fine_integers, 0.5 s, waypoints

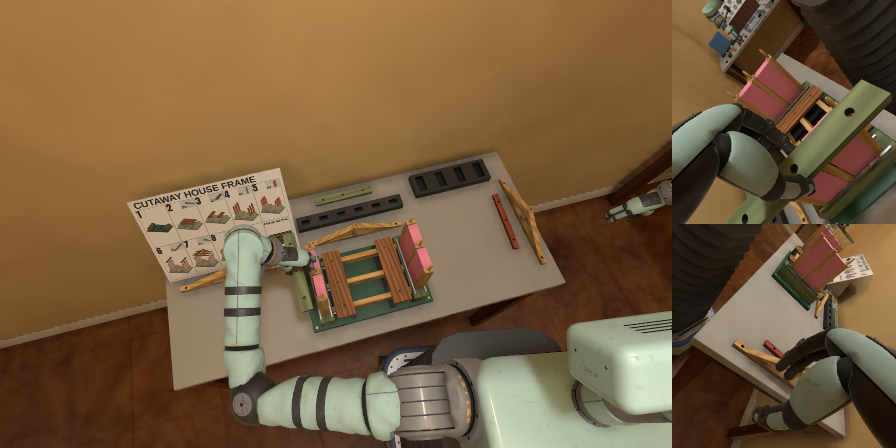R 439 -442 192, 0 0 -100, 1 100 0, 41, tips 13 12 105, 17 66 105, 4 66 105. L 337 445 276, 0 1 -100, -14 99 1, 23, tips 14 -16 106, 18 -52 104, 3 -51 103. Base. Camera 35 364 1175, 42 -2 -91, -8 -100 -2
43870,-44237,19196,-146,-31392,-8,4119,1287,1218,10475,1748,6598,10535,382,6597,10526,33685,44517,27587,-2159,31320,208,2313,1446,-1562,10597,1769,-5173,10373,302,-5097,10293,0,0,0

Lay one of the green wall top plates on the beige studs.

43878,-44268,19153,-146,-31390,-11,4115,1275,1211,10481,1743,6628,10540,379,6549,10520,34525,40758,28936,-2788,31247,52,820,1448,-2780,10415,1741,-4493,10145,336,-4601,10073,-2,0,-1
